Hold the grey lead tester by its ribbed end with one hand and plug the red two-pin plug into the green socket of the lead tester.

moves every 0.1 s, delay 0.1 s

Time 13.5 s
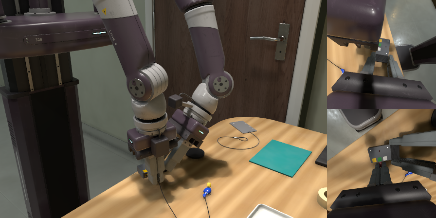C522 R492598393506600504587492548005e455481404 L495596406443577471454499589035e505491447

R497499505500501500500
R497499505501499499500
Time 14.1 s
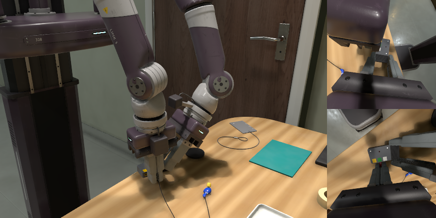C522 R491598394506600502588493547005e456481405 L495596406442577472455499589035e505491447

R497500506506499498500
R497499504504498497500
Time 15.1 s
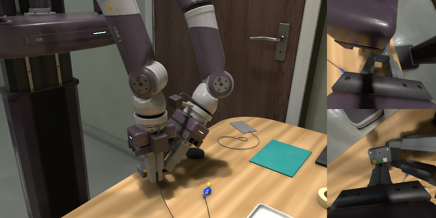C522 R491598394504600499588497547005e456480407 L495596406442577472454499589035e505491447

R497500504506499501500
R497499504504500498500
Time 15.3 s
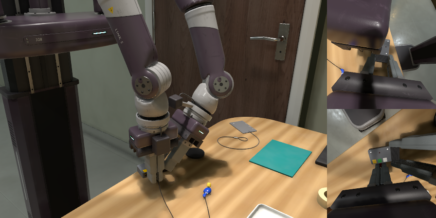C522 R491598394502600503588497548005e457481406 L495596406442577471454499589035e505491447

R497499503500500496500
hold
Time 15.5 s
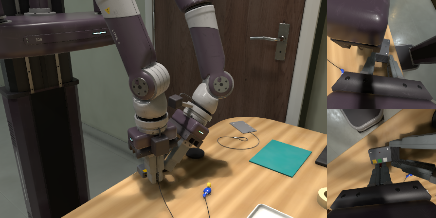C522 R491598394504600504588495547005e456481405 L495596406442577472455498589035e505492447

hold
hold
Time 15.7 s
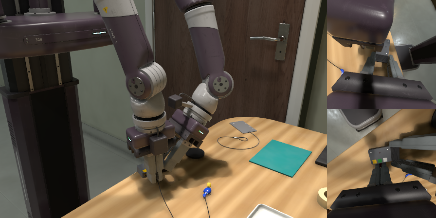C522 R491598394507600502588493548005e456480405 L495596406442577472454499589035e505492447

R499499500
R501499498
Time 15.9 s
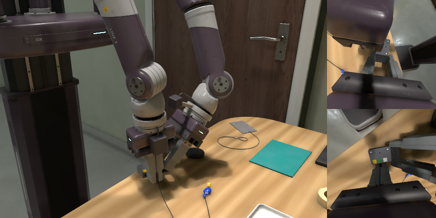C522 R491598394506600502588493548005e456480405 L495596406442577472454499589035e505492447

R501500498
R500500498
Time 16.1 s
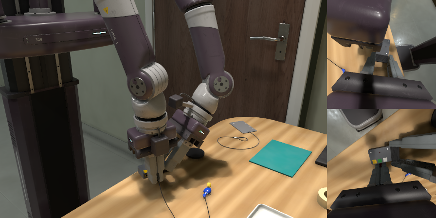C522 R492598393506600503588493548005e456481405 L495596405443577471453499588035e505491447

hold
hold
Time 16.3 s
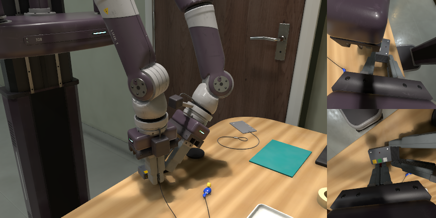C522 R492598393506600503588493548005e456481405 L495596405444577470453500588035e505491447

hold
R499499500500500500511
hold
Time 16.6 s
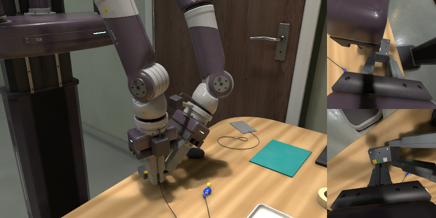C522 R492598393506600503588493548005e456481404 L495596405444577470453500588035e505491447

hold
hold
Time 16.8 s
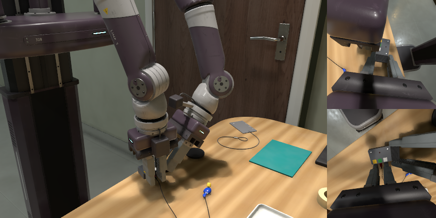C522 R492598393506600504588493548016e456481404 L495596405443577470453500588035e505491447

R500497500
R500493500
R499487498 L499500501
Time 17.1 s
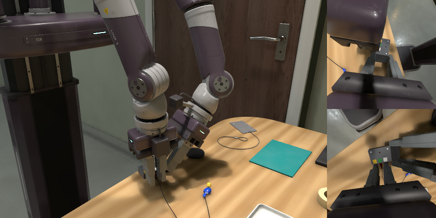C522 R492598393506600503588493548016e456481404 L495596405443577470453500588035e505491447

R497481494 L499503501
R497474488 L499506500
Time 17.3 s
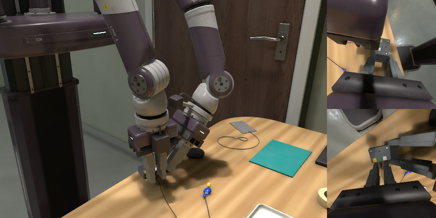C522 R492595392506600503588493548016e456479404 L495596405443577470453500588035e505492447

R496469483 L499508500
R495467479 L499509500
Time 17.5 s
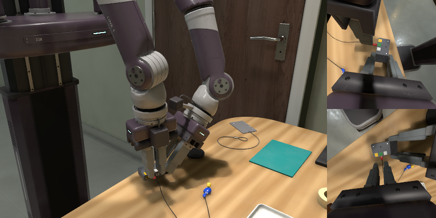C522 R491592391506600503588493548016e454475403 L495597405443577470453500588035e505493447

R495470477 L499508500
R496475480 L499507501
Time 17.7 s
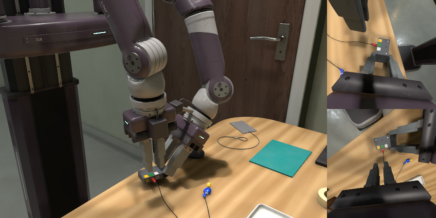C522 R491583386506600503588493548016e452469401 L495599405443577470453500588035e505495447

R497482485 L499505500
R497489492 L499503501
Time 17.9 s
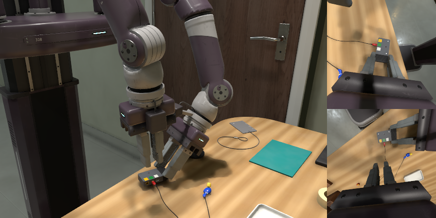C522 R490578381506600503588493548016e450466399 L495601405443577470453500588035e505497447

R498495497
hold
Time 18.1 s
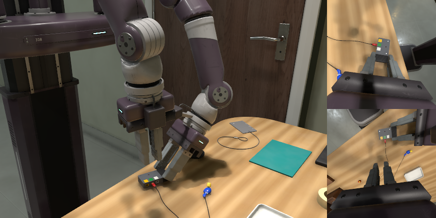C522 R490576379506600503588493548016e449464398 L495602405443577470453500588035e505498447

hold
L499499500
L499500500
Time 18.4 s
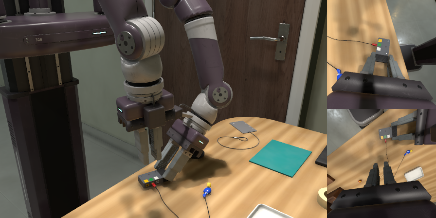C522 R489575379506600503588493548016e449464398 L495602405443577470453500588035e505498447

L499502500
L500503501
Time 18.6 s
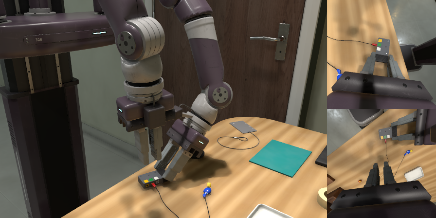C522 R489575379506600503588493548016e449464398 L495602405443577470453500588035e505498447

L500503501
L499499501
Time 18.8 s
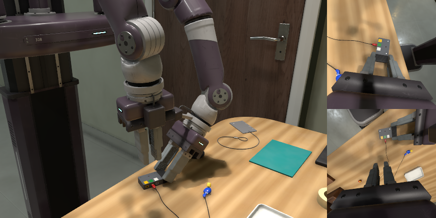C522 R489575379506600503588493548016e449464398 L495603405443577470453500588035e505499447

L499499500
hold
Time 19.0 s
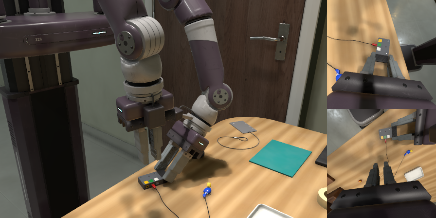C522 R489575379506600503588493548016e449464398 L495603405443577470453500588035e505499447

hold
hold
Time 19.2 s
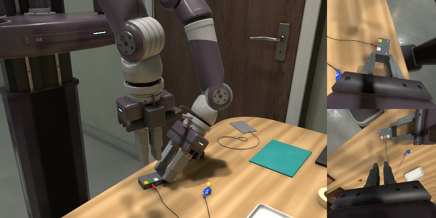C522 R489576379506600503588493548016e449464398 L495603405443577470453500588035e505499447

hold
L499499501500500500517
hold
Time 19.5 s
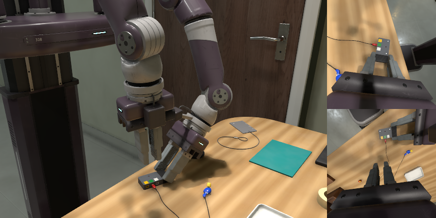C522 R489575379506600503588493548016e449464398 L495603405443577470453500588035e505499447

hold
L500499500
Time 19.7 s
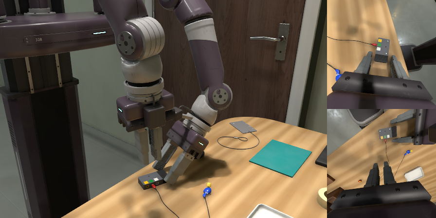C522 R489575379506600503588493548016e449464398 L495603405443577470453500588052e505499447

hold
L499495500
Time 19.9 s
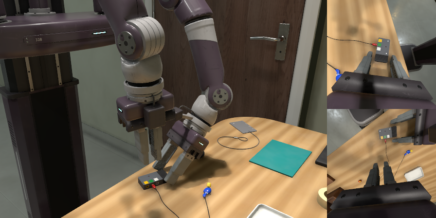C522 R489575379506600503588493548016e449464398 L495603405443577470453500588052e505499447

L499489501
L501480502
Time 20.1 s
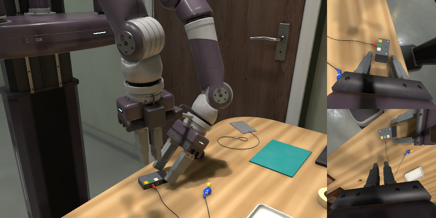C522 R489575379506600503588493548016e449464398 L495602405443577470453500588052e505498447

L503472503
L506465503
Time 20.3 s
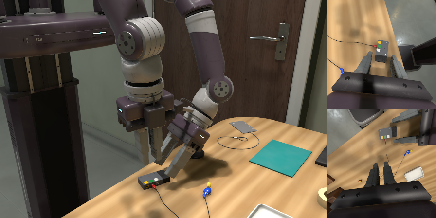C522 R489575379506600503588493548016e449464398 L496599405444577470453500588052e505494447

L507461504
L505464504
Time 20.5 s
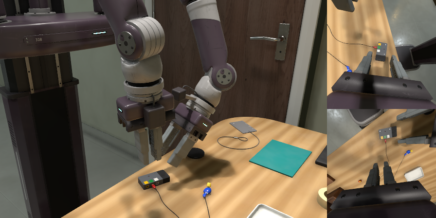C522 R489575379506600503588493548016e449464398 L497590406444577470453500588052e506488448

L503471503
L501482502
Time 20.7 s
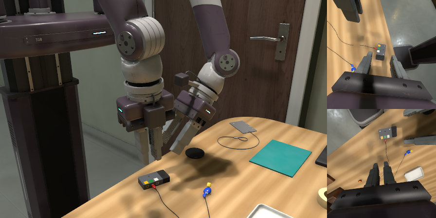C522 R489575379506600503588493548016e449464398 L499582407444577470453500588052e506480450

L500492501
hold
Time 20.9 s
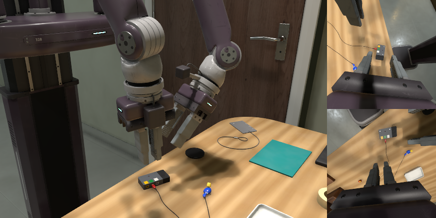C522 R489575379506600503588493548016e449464398 L499580407444577470453500588052e506477451

hold
hold
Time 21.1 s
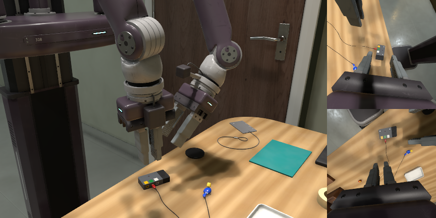C522 R489575379506600503588493548016e449464398 L499579407443577470453500588052e506477451

hold
hold
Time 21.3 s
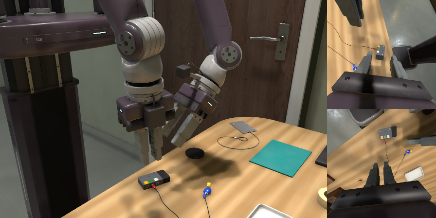C522 R489575379506600503588493548016e449464398 L499579407443577470453500588052e506477450

hold
hold
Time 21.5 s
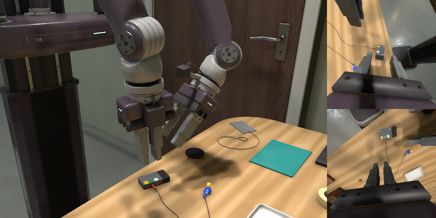C522 R489575379506600503588493548016e449464398 L499579407443577470453500588052e506477450

hold
hold
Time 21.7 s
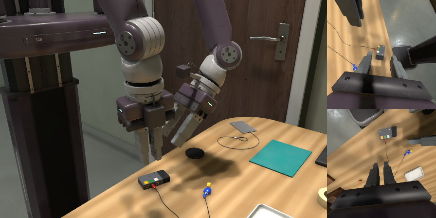C522 R489575379506600503588493548016e449464398 L499579407443577470453500588052e506477450

done
